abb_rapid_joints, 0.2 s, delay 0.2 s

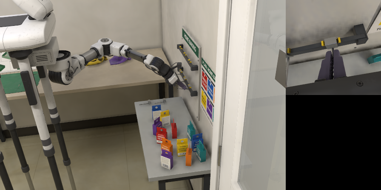R joints -53 95 98 100 -57 -54 120, 907 33 249, 68 -1 -73, -1 -100 0, 4. Torso joints 678. Base. Camera 506 -1520 1093, 9 87 -48, 99 -14 -7
MoveAbsJ [-53.4,94.9,97.8,100.0,-57.2,-54.2,120.2], vmax, fine, tool0;
g_MoveTo 3.7;
Set_torso [677.5];
Set_base [0.0,0.0,0.0];

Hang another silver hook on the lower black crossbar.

MoveAbsJ [-53.7,94.2,98.3,100.3,-55.3,-53.6,119.3], vmax, fine, tool0;
g_MoveTo 19.7;
